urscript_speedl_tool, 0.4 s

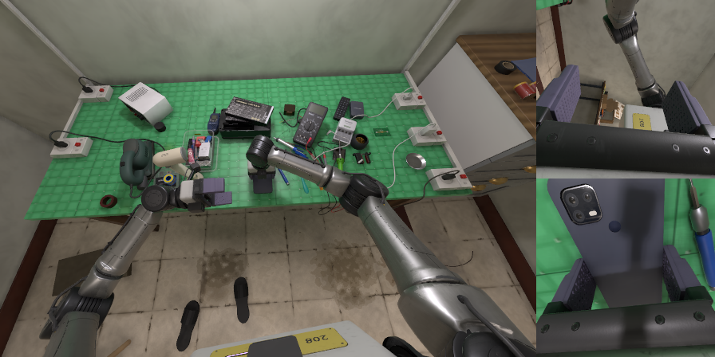R -24 653 307, 0 100 1, 100 0 6, 75. L -124 478 168, 99 0 10, 0 -100 0, 94. Camera 668, 0 92 40, 100 0 0

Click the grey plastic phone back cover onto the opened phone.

speedl(in_tool([-0.009, 0.005, 0.020, -0.01, -0.02, 0.00]), a=5) # right
rq_move(78) # right
speedl(in_tool([0.000, 0.000, 0.000, 0.00, 0.00, 0.00]), a=5) # left
rq_move(1) # left
